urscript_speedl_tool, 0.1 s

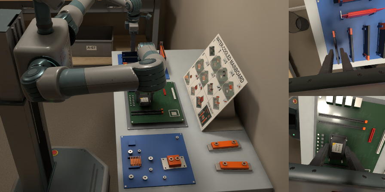R 34 971 1231, 0 100 -1, 99 0 11, 57. L -33 940 1654, 0 100 0, 10 0 -99, 23. Base. Camera 1863, 2 61 79, 100 -4 0

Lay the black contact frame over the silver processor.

speedl(in_tool([-0.004, -0.002, 0.006, 0.00, 0.00, 0.00]), a=5) # right
rq_move(153) # right
speedl(in_tool([0.000, 0.000, 0.000, 0.00, 0.00, 0.00]), a=5) # left
rq_move(209) # left
set_base([0.000, 0.000, 0.00])
